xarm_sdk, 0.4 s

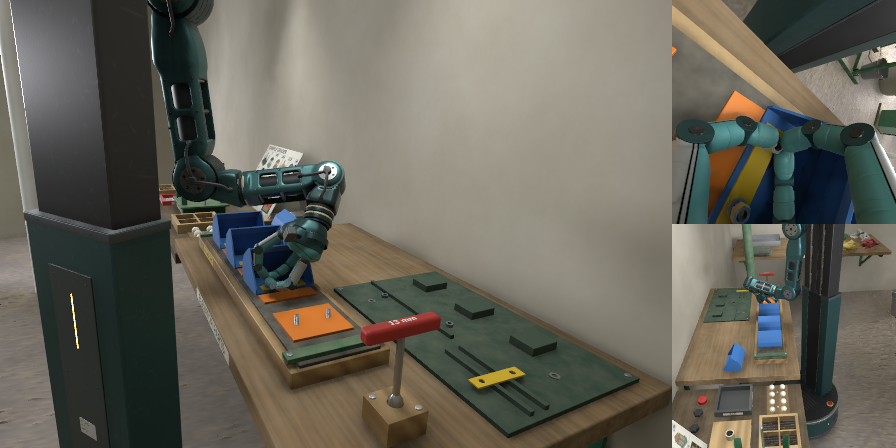R 90 -186 909, -41 55 -73, 48 81 34, 7, tips 0 -15 136, 5 3 135, -13 8 136. Base. Camera -544 -682 1242, 85 45 -26, 48 -88 4
arm.set_servo_cartesian([90.2, -186.3, 909.1, 155.4, -36.3, 164.3])
arm.set_gripper_position(41)
arm.move_thumb(0.0, -14.5, 136.2)
arm.move_index(5.1, 2.9, 135.5)
arm.move_middle(-13.1, 7.6, 136.5)
base.move(0.0, 0.0, 0.0)

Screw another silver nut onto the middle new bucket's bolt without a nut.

arm.set_servo_cartesian([89.6, -185.9, 904.4, 155.4, -36.3, 164.3])
arm.set_gripper_position(0)
arm.move_thumb(0.0, -12.0, 134.7)
arm.move_index(3.1, 2.0, 134.3)
arm.move_middle(-7.1, 6.6, 133.5)
